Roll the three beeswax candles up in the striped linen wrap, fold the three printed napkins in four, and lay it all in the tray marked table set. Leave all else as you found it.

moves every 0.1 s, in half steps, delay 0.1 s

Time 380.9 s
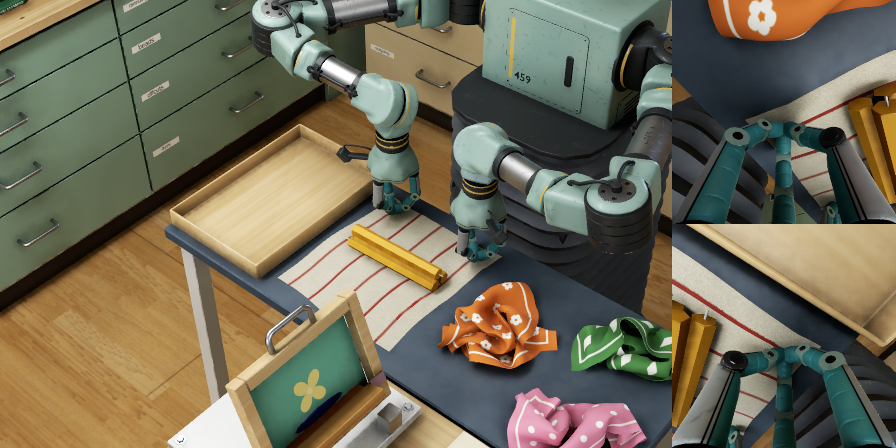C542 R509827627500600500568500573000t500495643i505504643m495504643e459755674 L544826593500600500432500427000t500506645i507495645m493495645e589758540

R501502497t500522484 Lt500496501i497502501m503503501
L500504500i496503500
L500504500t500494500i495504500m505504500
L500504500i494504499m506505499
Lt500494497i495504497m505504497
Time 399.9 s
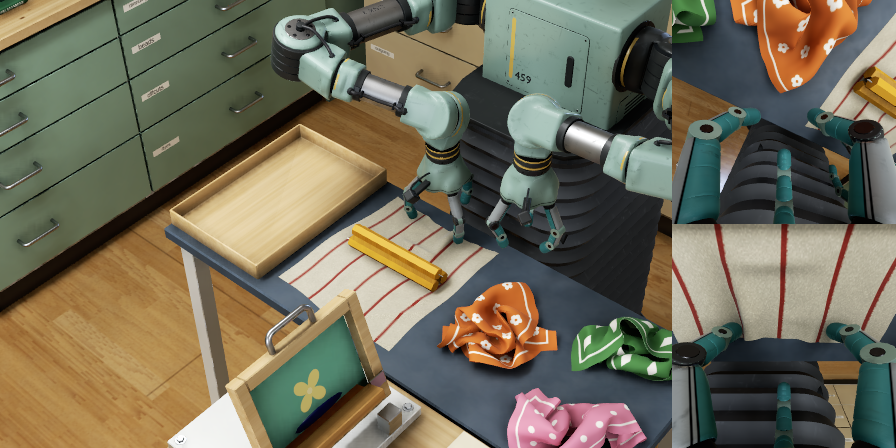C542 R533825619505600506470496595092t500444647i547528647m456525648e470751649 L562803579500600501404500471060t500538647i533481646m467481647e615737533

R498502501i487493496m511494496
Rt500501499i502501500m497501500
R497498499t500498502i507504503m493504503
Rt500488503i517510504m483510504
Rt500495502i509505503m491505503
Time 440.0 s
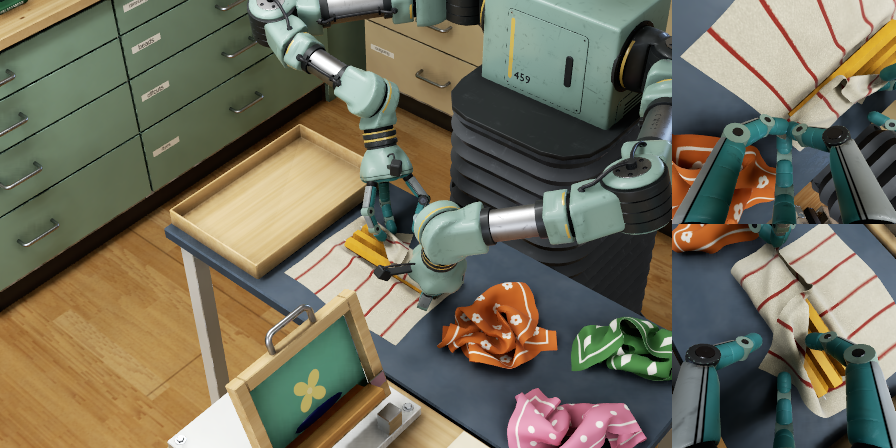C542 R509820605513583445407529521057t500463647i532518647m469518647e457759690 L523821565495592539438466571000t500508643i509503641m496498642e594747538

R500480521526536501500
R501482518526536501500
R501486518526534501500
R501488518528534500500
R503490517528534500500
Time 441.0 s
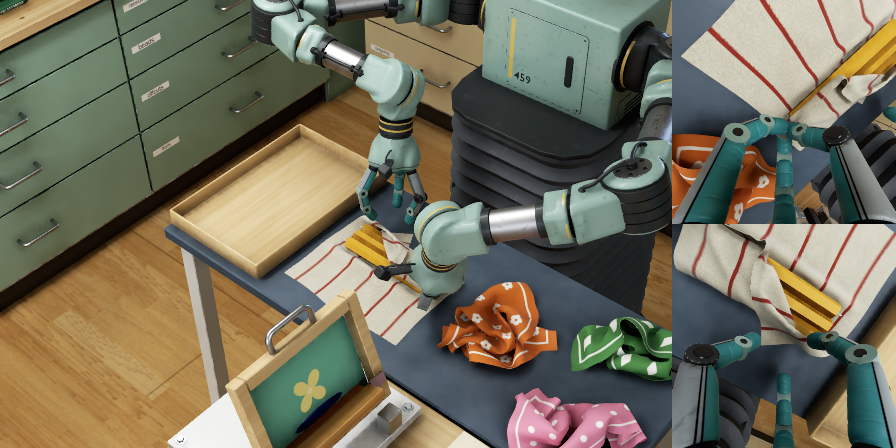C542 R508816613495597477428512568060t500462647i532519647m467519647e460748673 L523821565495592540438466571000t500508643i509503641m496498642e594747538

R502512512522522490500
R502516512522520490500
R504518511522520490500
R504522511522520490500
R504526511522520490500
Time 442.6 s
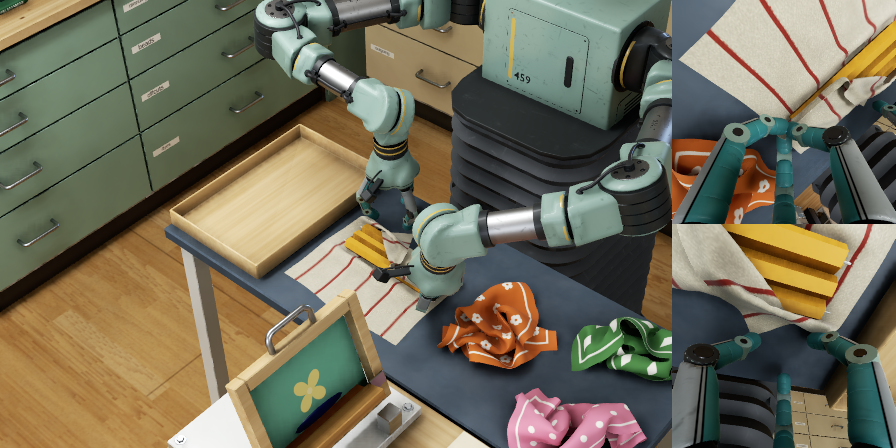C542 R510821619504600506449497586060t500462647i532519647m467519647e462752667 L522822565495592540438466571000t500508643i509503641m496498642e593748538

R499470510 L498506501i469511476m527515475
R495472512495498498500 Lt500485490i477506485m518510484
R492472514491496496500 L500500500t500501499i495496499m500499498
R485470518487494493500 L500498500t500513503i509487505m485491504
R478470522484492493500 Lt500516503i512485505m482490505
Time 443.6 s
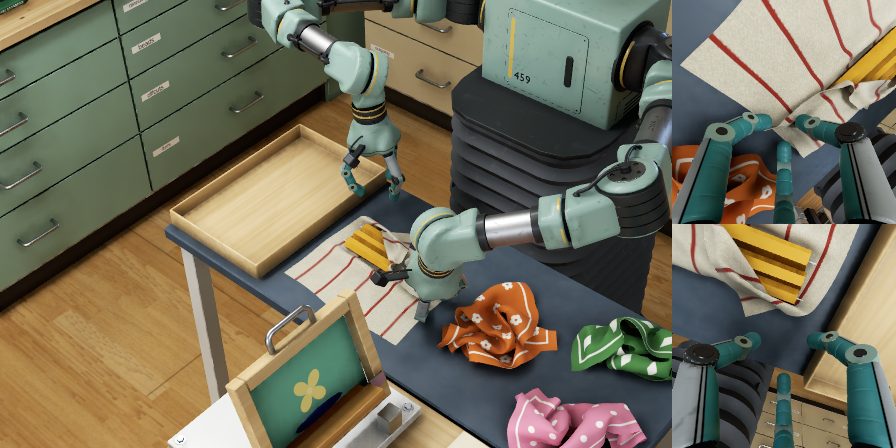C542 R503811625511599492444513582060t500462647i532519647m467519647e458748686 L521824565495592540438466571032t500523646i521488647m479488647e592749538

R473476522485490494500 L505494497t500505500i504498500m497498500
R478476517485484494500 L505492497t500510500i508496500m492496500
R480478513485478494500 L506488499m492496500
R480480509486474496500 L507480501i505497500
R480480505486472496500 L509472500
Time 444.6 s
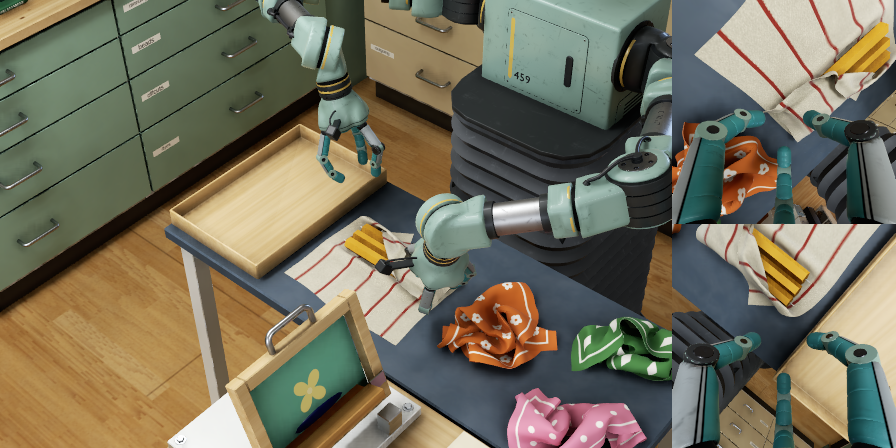C542 R493803629523595478424532557060t500462647i532519647m467519647e458748708 L524816564495592539438466571050t500533646i528484647m471484647e595744538

hold
hold
R502496499
hold
hold
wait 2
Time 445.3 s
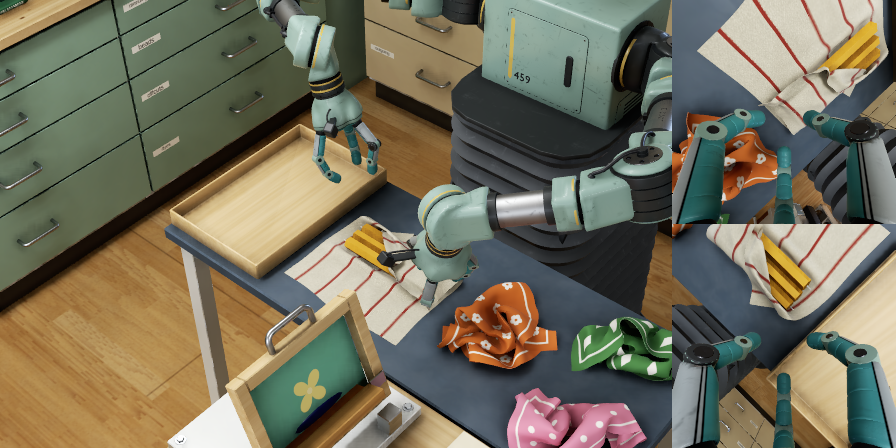C542 R492802628525594476421534550060t500462647i532519647m467519647e458749710 L524812564495592539438466571050t500533646i528484647m471484647e596742537

L504498500
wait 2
R497496502503502501500 L501494522491506508500t500505500i505497500m496497500
R490494503504504503500 L499488547480514513500
R484492504504504503500 L498484565471520518500i504498500e488462511
R482490505505504504500 L496486571469522522500e485454515
R481490506506506503500 L495488569469522522500e482456517
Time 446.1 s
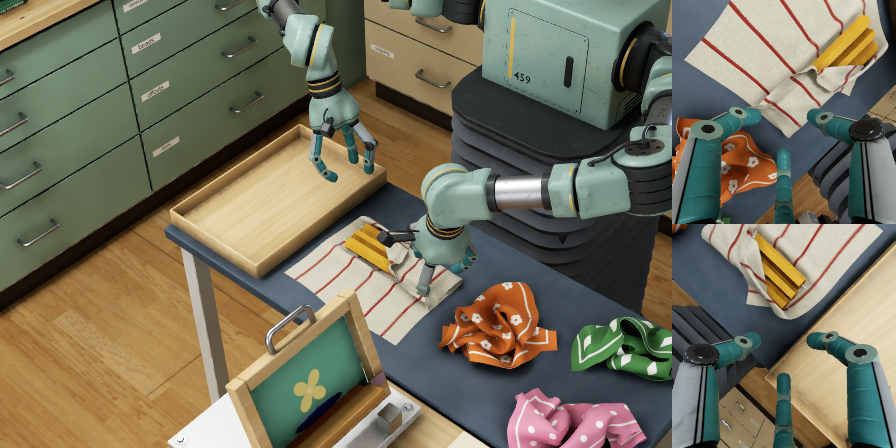C542 R490802628524594478421532552060t500462647i532519647m467519647e458748710 L524811570491595530445470578060t500538646i533481647m468481647e596739538

R482490505506506503500 L496492566469524522500
R481492504506506503500 L495492565469524522500
R481490504506506503500 L495494560469524522500
R480490502506506503500 L494496558469522522500
R480490502506506503500 L493496557469522522500
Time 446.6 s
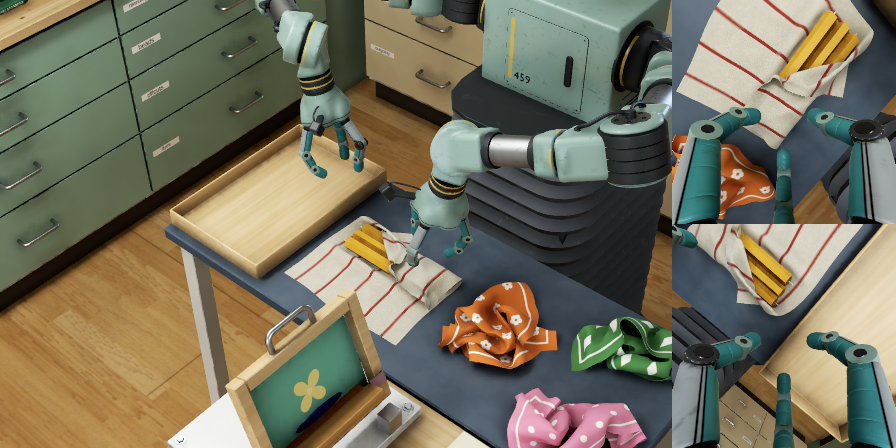C542 R485801629521596481423528557060t500462647i532519647m467519647e458746709 L521810582480597510463483591060t500538646i533481647m467481647e591730542

R482490501505506504500 L494500554470524519500
R482490501506506506500 L492506551469526518500
R482490501506506506500e500482488 L492516548468526516500
R481490499507508505500 L491524546467526514500
R481490499507508505500 L490530544467526514500
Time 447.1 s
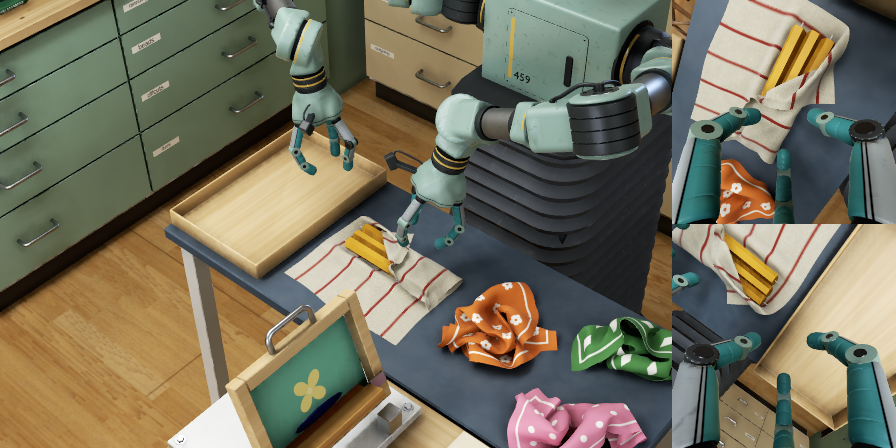C542 R481799629517597484424524561060t500462647i532519647m467519647e458744708 L519812592468595493480500598060t500538646i533481647m467481647e581724550

R483488498507508505500 L491538542467526514500
R483488498507508505500 L489544538468526516500
R483488498507508505500 L492544534469524515500
L493532525478518510500
R495494498 L499516514
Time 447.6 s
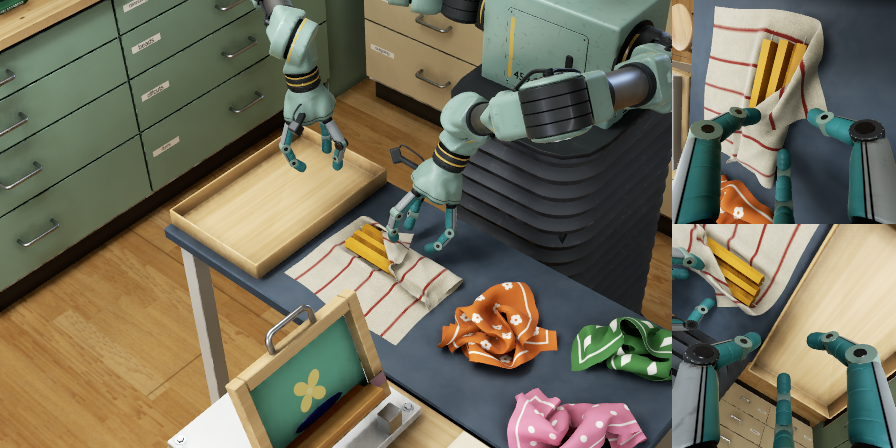C542 R476798629514598488427518566060t500462647i532519647m467519647e458741706 L516820600457588479496522598060t500538646i533481647m467481647e567725561

hold
hold
hold
hold
L503500501497500504500
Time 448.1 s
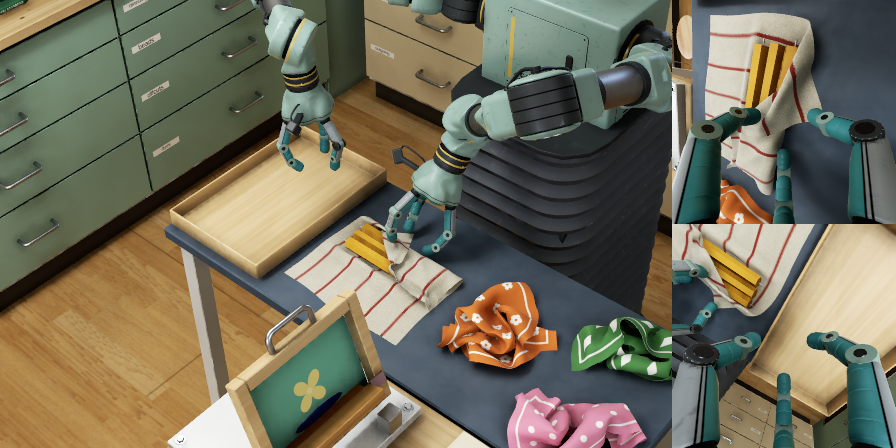C542 R476797629513598489428517567060t500462647i532519647m467519647e458741705 L516821601456587477499525597060t500538646i533481647m467481647e563726564

L505502502495500512500
L507504501492500518500
L509504500491500521500
L507506501492500518500
L505506502
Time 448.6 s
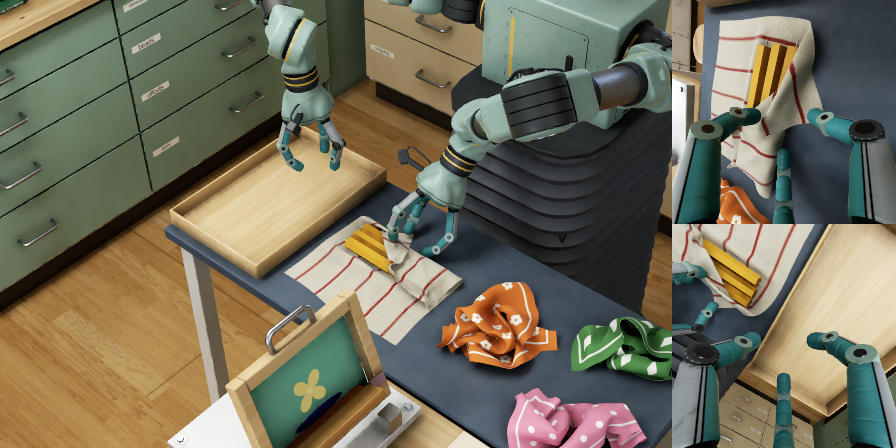C542 R476797629513598489428517567060t500462647i532519647m467519647e458741705 L516822601448581474497529596060t500538646i533481647m467481647e561727566

L503506501497500506500
L503504501
L503506501
L504506500
L503498501
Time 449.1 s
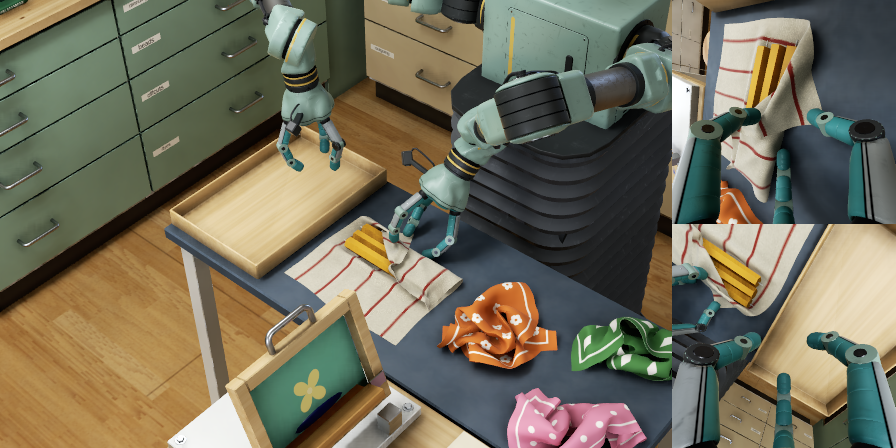C542 R476797629513598489428517567060t500462647i532519647m467519647e458741705 L516823601445579472495530595060t500537646i533481647m468481647e559729567

hold
Lt500501501m499501500
hold
Lt500501501
hold
L503498498t500499500i499501500m501500500
L505500497t500496499i495503499m504502499
L507502496t500491498i489506497m510506497
L510502497t500484495i481511493m519511493
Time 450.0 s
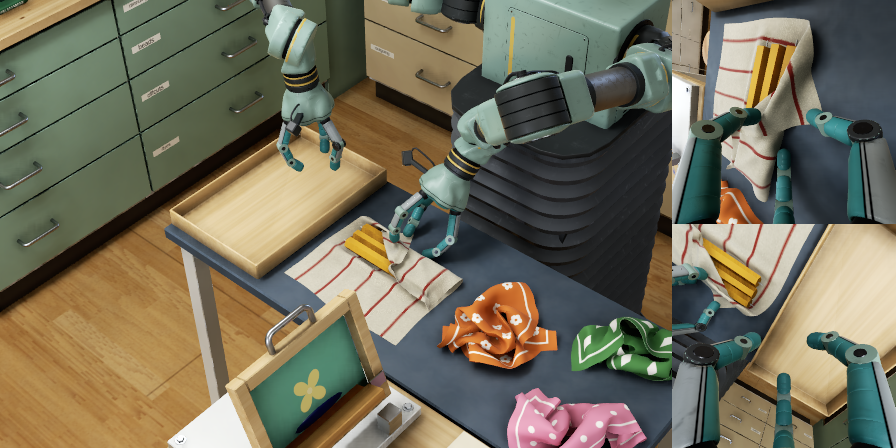C542 R476797629513598489428517567060t500462647i532519647m467519647e458741705 L516823601445579472495530595057t500536647i532482647m468482646e559729567

L512502498t500478492i473515487m527515488e498496505
Lt500502502i503498503m497498503e494488515
L512500500t500508504i509494506m491495506e493480520
Lt500510505e490474526
L512500500i503498502m496498502e487468535
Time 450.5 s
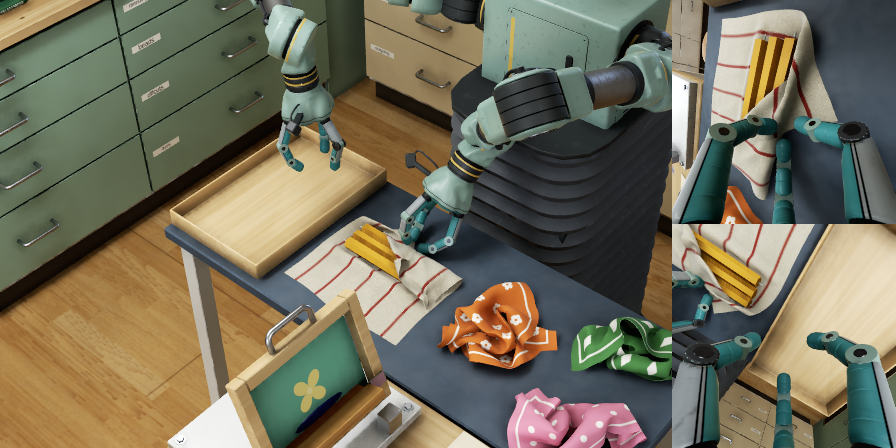C542 R476797629513598489428517567060t500462647i532519647m467519647e458741705 L518824600445579472495531595030t500525645i519489644m481489644e559728569

L511500499499500498500t500498500i496503499m504502499e488466539
L512500498t500490497i485509494m515508494e489470538
L511500496t500480491i474515485m526515485e492480527
Lt500477489i473516482m527516482e496490514
L505498497t500484492i481511488m519511488
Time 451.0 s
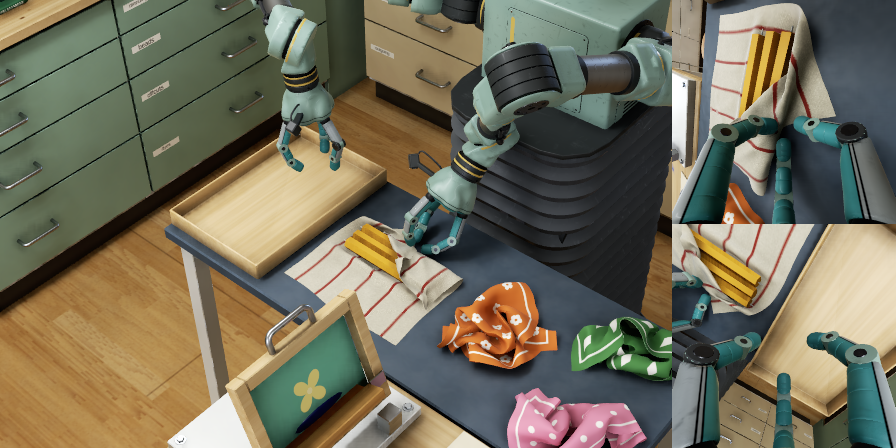C542 R476797629513598489428517567060t500462647i532519647m467519647e458741705 L519825600446579472496531595011t500517643i510494641m490494641e556721576

Lt500513507i514490509m486490509
hold
Li514490507
Lt500504502
hold
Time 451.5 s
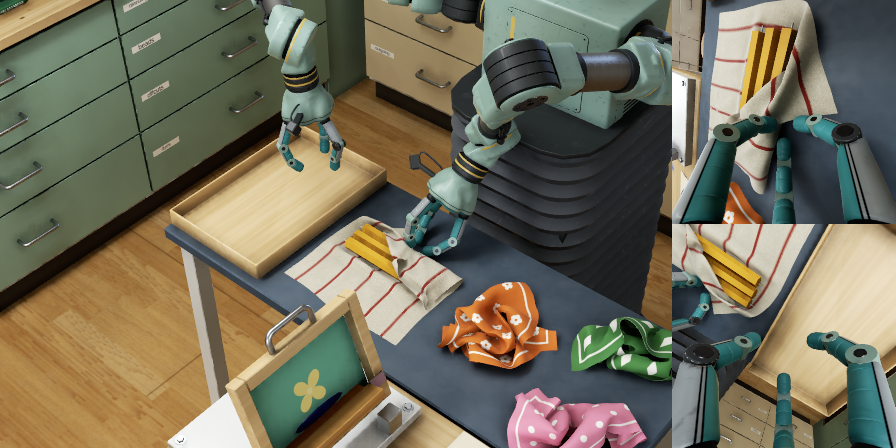C542 R476797629513598489428517567060t500462647i532519647m467519647e458741705 L520825600446579472496531595025t500522646i517491646m482490646e556721576

Lt500500499
Lt500500499
L503488501503496496500t500511500i507495500m492496500e510498485
L500476500505490493500t500512501i509495500m491495500e521494472
L498466501506486490500e526486472
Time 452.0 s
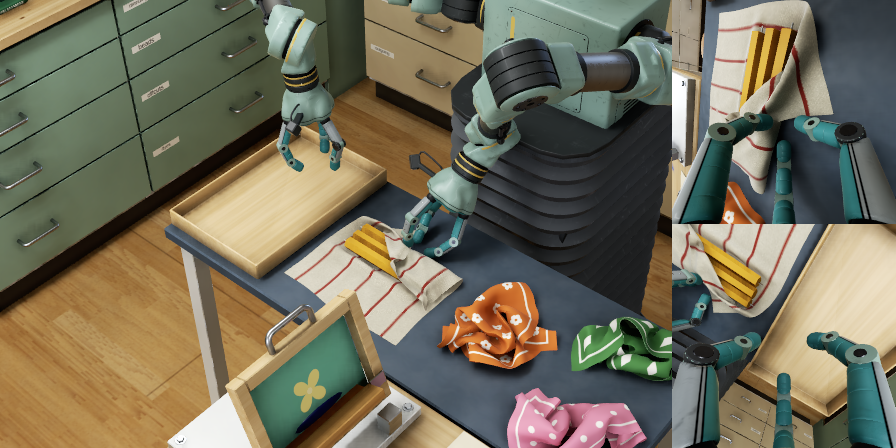C542 R476797629513598489428517567060t500462647i532519647m467519647e458741705 L520824600446579472496531595032t500524646i521488646m479488646e556721576

L498464501508486489500e525478479
L497466502508484489500t500501500
L495470503509484488500
L493476504509484488500
L491484505509484488500
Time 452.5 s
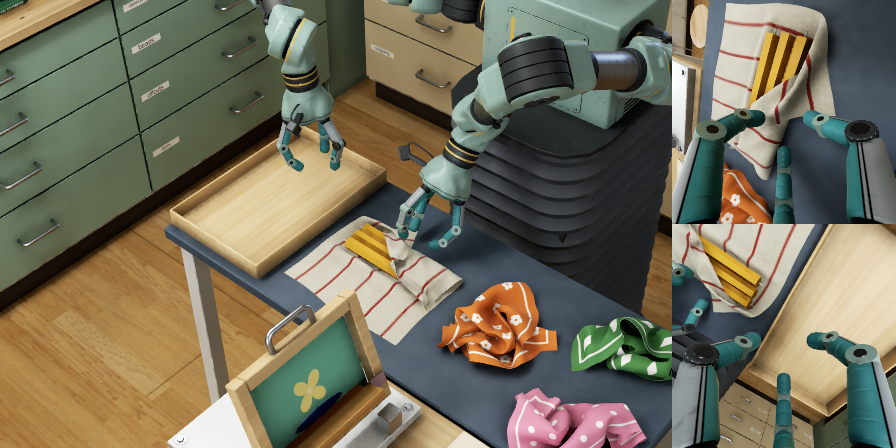C542 R476797629513598489428517567060t500462647i532519647m467519647e458741705 L519818600455584471488527596050t500533646i529484646m471484646e561716573

L490490506509484488500
L486494508511482487500
L482498508511480487500
L480502509511480487500
L480506509511480487500
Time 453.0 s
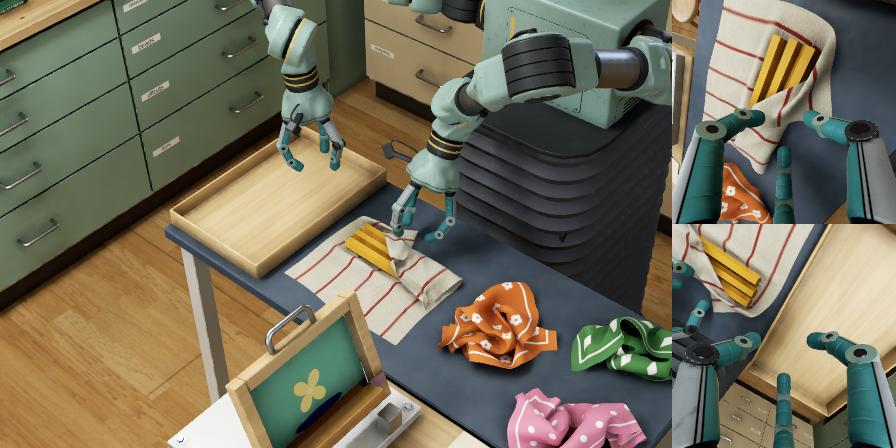C542 R476797629513598489428517567060t500462647i532519647m467519647e458741705 L516817601466590472479522595050t500533646i529484646m471484646e561716573

L483508507512480489500
L489508504509484491500
L497510502
L501512502
L503514501
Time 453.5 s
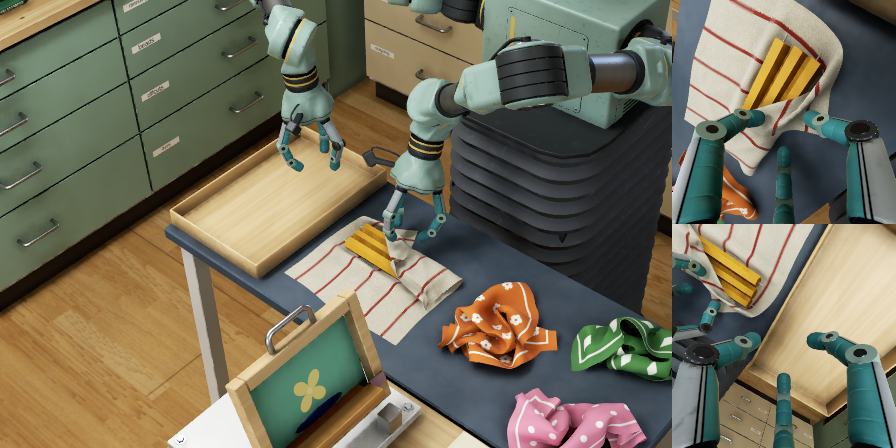C542 R476797629513598489428517567060t500462647i532519647m467519647e458741705 L513819602477594475469517593050t500533646i529484646m471484646e559719573

L503516501
L502518499
L502514499
hold
hold
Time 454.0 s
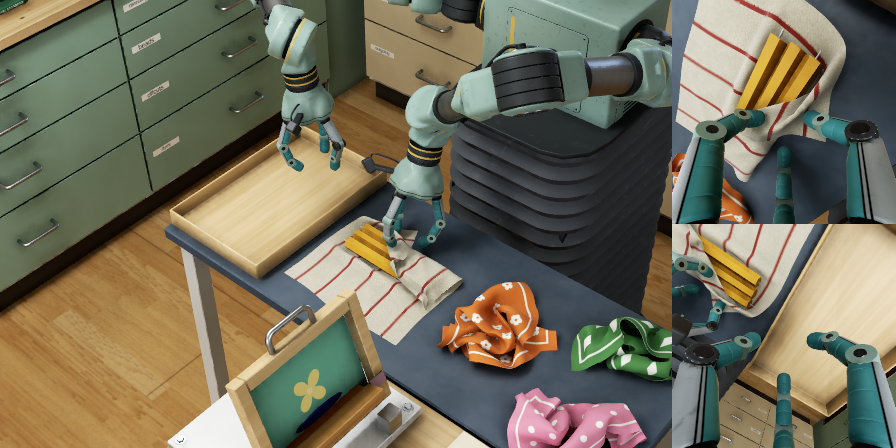C542 R476797629513598489428517567060t500462647i532519647m467519647e458741705 L513822602477594475468517593050t500533646i529484646m471484646e558722573

hold
Lt500498500i498501500m502501500
Lt500496499i495503499m505503499
Lt500499500i499500500m501500500
Lt500495499i494503498m506503498
Lt500500501i500500501m500500501
Lt500498499i496502499m504502499
L505496502t500490497i487508495m513508495
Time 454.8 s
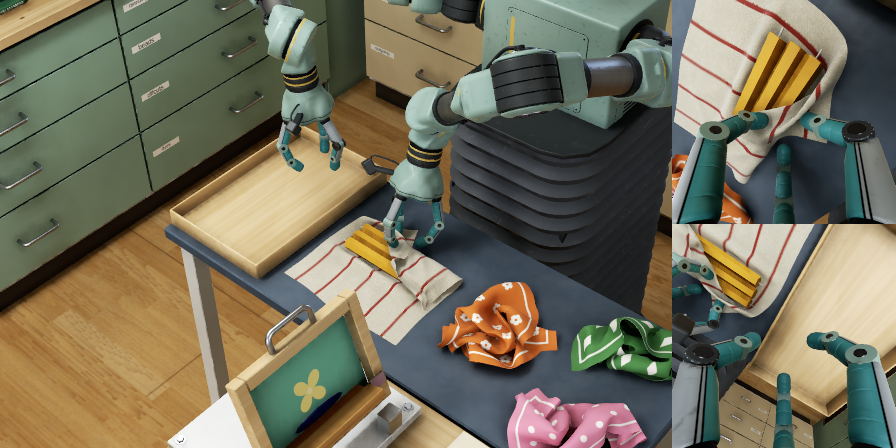C542 R476797629513598489428517567060t500462647i532519647m467519647e458741705 L513823602477594475468517593040t500529646i524486646m476486645e558722573

Lt500499500i498501500m502501500
Lt500494499i493504498m507504498
Lt500495499i495503499m505503499
hold
Lt500494499i494503498m506503498
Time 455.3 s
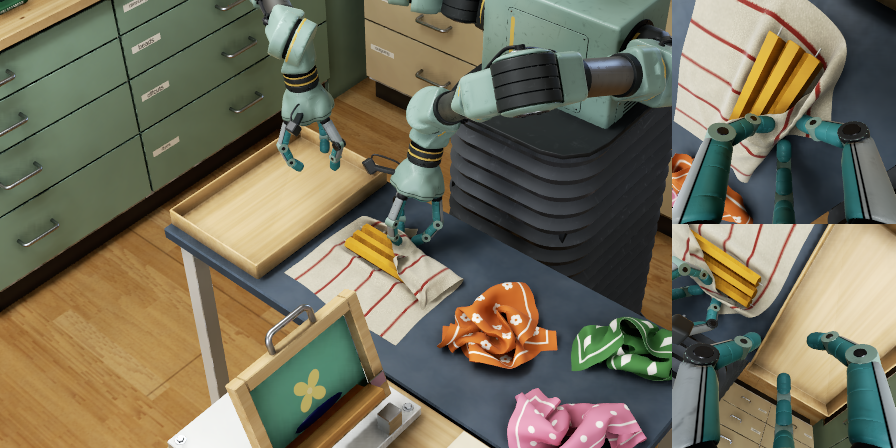C542 R476797629513598489428517567060t500462647i532519647m467519647e458741705 L513823602477594475468517593023t500522644i516491644m484491644e558722573

hold
L503496501t500496500i496502499m504502499
hold
Lt500493497i492505496m508505496
L503496501t500492497i491505496m508505496
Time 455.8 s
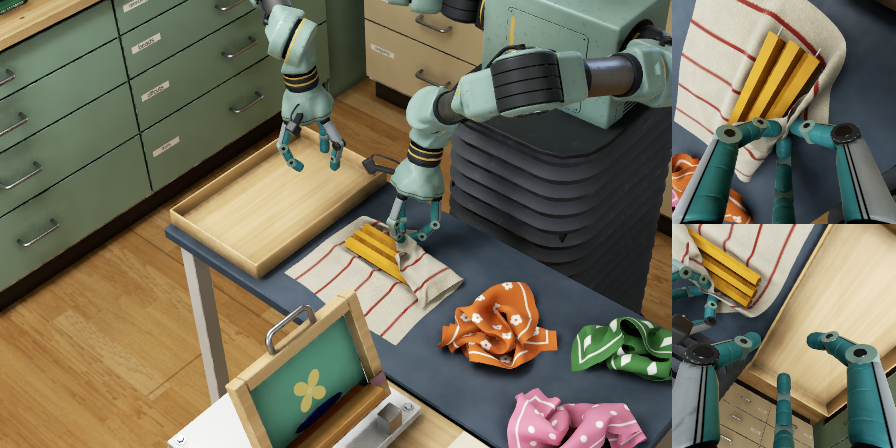C542 R476797629513598489428517567060t500462647i532519647m467519647e458741705 L513823602477594475468517593009t500515644i510494642m491494642e558722573

Lt500489495i487507493m512507493
L503496501t500490496i486507492m514507492
Lt500484491i479511484m521510485
L504496500t500483490i477512482m523511483
L504496500t500479486i473515477m527513478
Li472515476m527512477
L503496501t500479486i472516476
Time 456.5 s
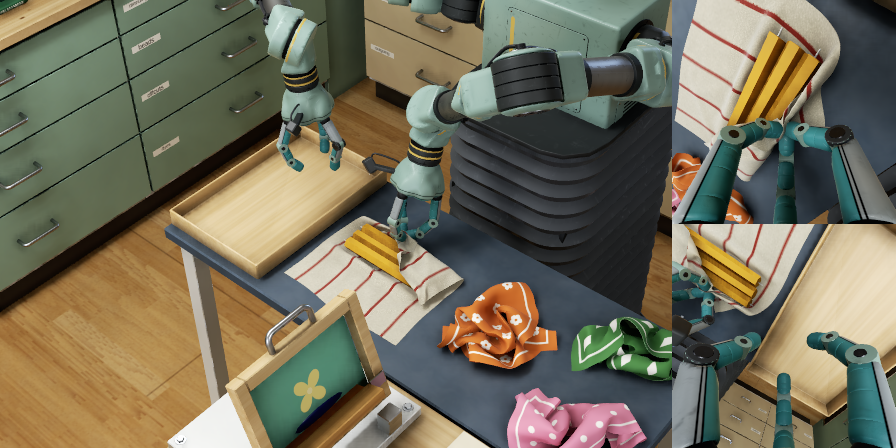C542 R476797629513598489428517567060t500462647i532519647m467519647e458741705 L513822602477594475468517593000t500509642i507496642m494500641e558722573

L503496501m527511478
L503494501
Lt500479485
Li472516475m527511477
Lt500478485
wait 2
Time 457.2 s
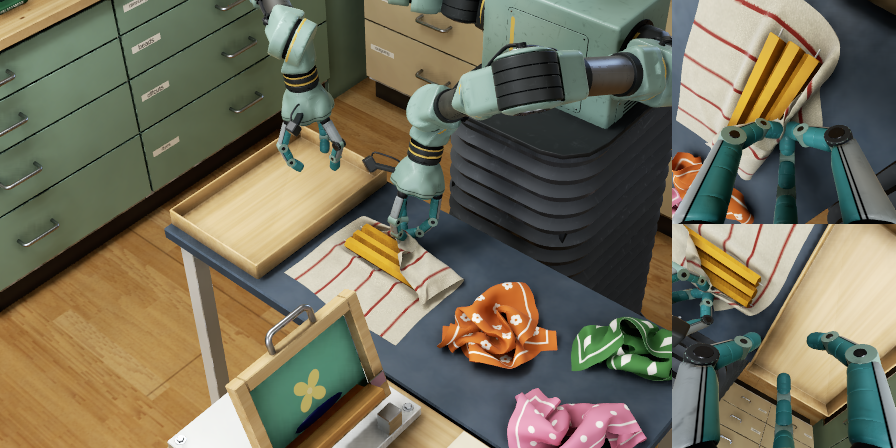C542 R476797629513598489428517567060t500462647i532519647m467519647e458741705 L513822603477594475468517593000t500509643i507496642m493501641e558721573

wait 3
L499492503502500499500
L493486504505500497500
L489480504507500496500
L487478505508500493500
L487476505508500493500
L487476505508500493500
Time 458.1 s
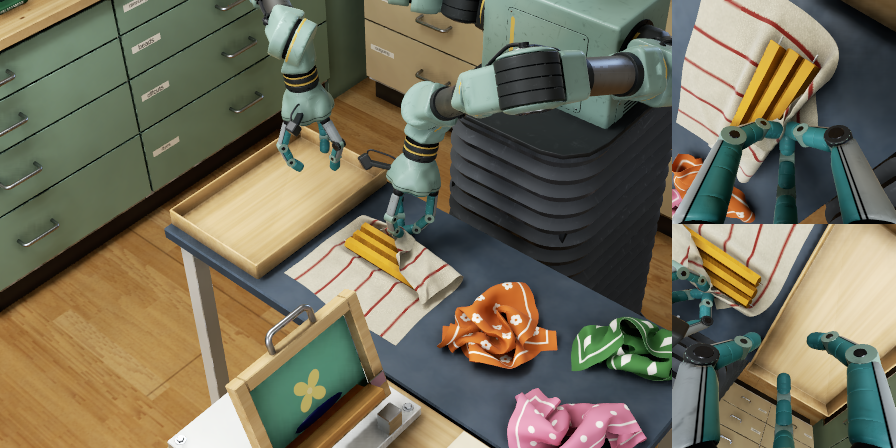C542 R476797629513598489428517567060t500462647i532519647m467519647e458741705 L512820603479595478469515594000t500509643i507496642m493501641e559721572

L488476502508500493500
L488478502508500493500
L488478502508500493500
L487478505508500493500
L487478505508500493500
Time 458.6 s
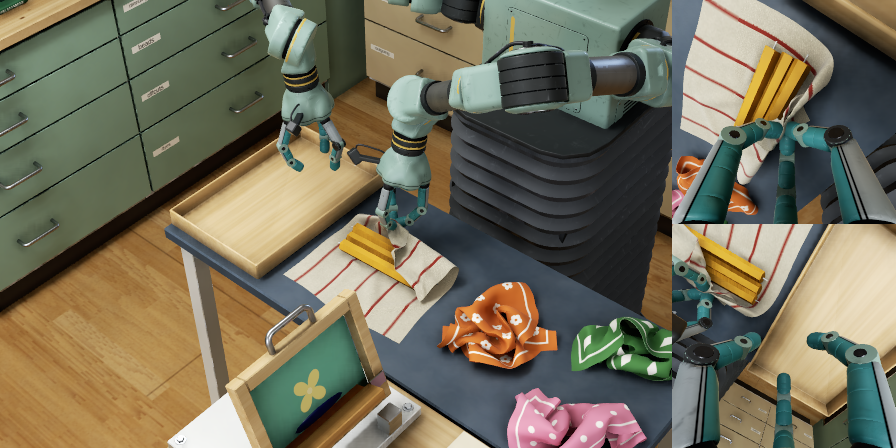C542 R476797629513598489428517567060t500462647i532519647m467519647e458741705 L509816604484597483469512594000t500509643i507496642m493501641e560720572

L487478505508500493500
hold
hold
hold
hold
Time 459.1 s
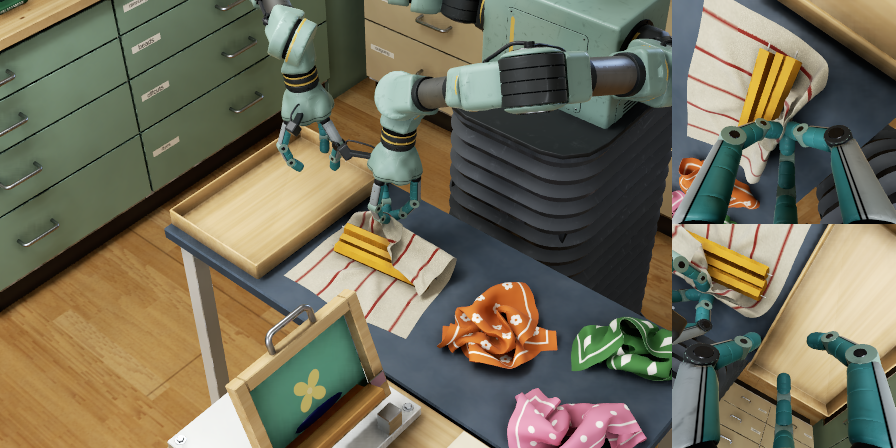C542 R476797629513598489428517567060t500462647i532519647m467519647e458741705 L506813605488598487470509595000t500509643i507496642m493501641e560720572

L503496501
hold
hold
hold
hold
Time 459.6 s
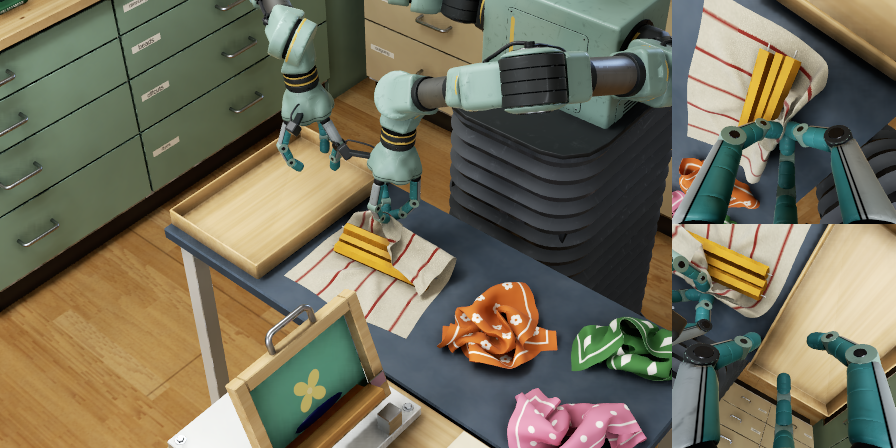C542 R476797629513598489428517567060t500462647i532519647m467519647e458741705 L506812605488598487470508595000t500509643i507496642m493501641e560720572

hold
R515506503489490501500t500507500i496497500m505498500
R528514505480480502500t500510500
R537522509472472504500t500505500i496497500m505497500
R540522510468470504500t500504500i495498500m505497500
R542524509468468504500t500502500i495498500m504497500
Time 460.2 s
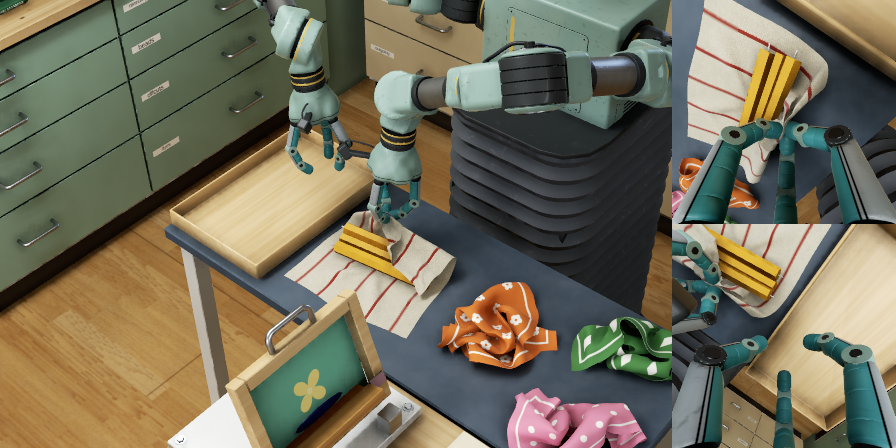C542 R479800630514597480421523557048t500470647i529516647m472516647e458743709 L506812605488598487470508595000t500509643i507496642m493501641e560720572

R542524509468468504500t500504499i496498499m504498499
R541524507468468504500t500511496i488493495m512493495
R542524509465468503500t500500501i499499500m501500500
R542524509467468502500t500497501
R542524509467468502500
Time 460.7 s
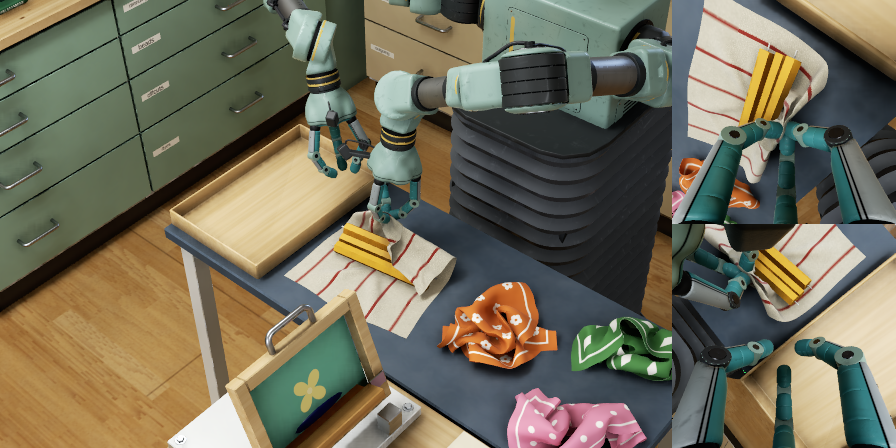C542 R487805631518591462410531532032t500476646i520512645m480512645e460750720 L506812605488598487470508595000t500509643i507496642m493501641e560720572

R542524509468470504500
R542524509468470504500
R542524509466468505500
R539524508468470504500
R529516507476478502500
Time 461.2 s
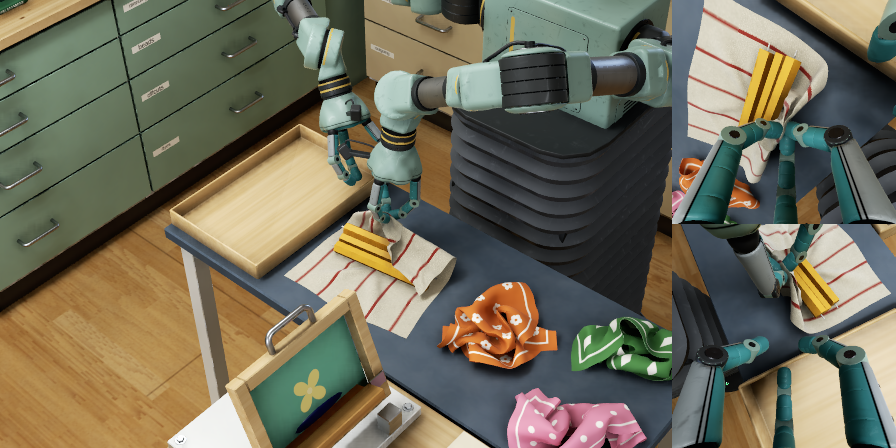C542 R495810632525581447405532504040t500472646i524514646m476514647e464756730 L506812605488598487470508595000t500509643i507496642m493501641e560720571

hold
hold
R504500500
hold
hold
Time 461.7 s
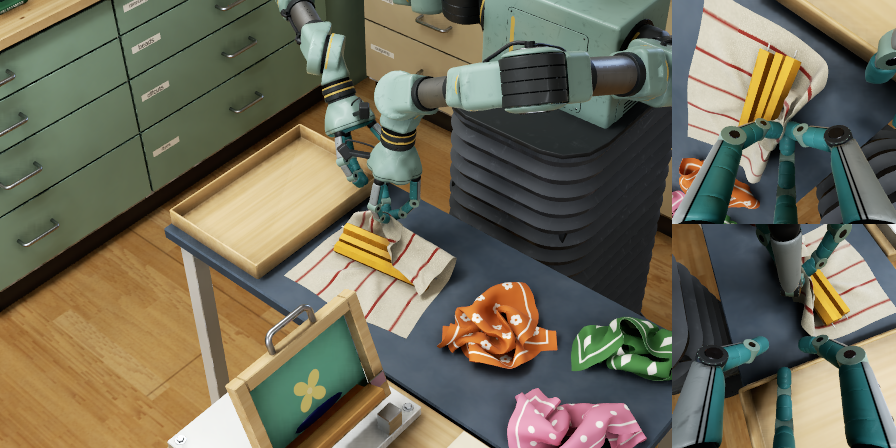C542 R498812633529576443405532495040t500472646i524514646m476514647e465758734 L506812605488598487470508595000t500509643i507496642m493501641e560720571

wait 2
R497488502 L506498499
R487478505 L510498497
R480470509 L511498496
R478468510 L514498497
R478466510 L514500497
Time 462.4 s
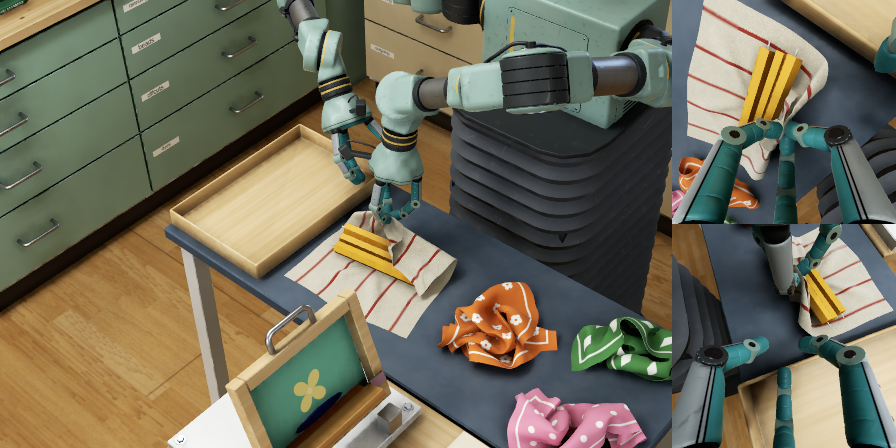C542 R496810633529577443405532495040t500472646i524514646m476514647e466757736 L507813604488598487470508595000t500509643i507496642m493501641e560720571

R480468509 L514500497
R486476508
hold
hold
hold
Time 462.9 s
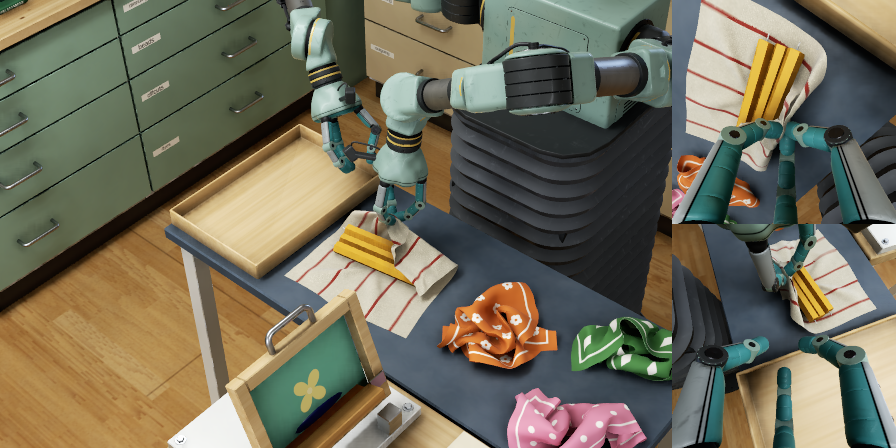C542 R492805635529576443405532495040t500472646i524514646m476514647e467755738 L509813604488598487470508595000t500509643i507496642m493501641e561720570

hold
B496500500
B484500500
R505496502 B467500500
B455500500
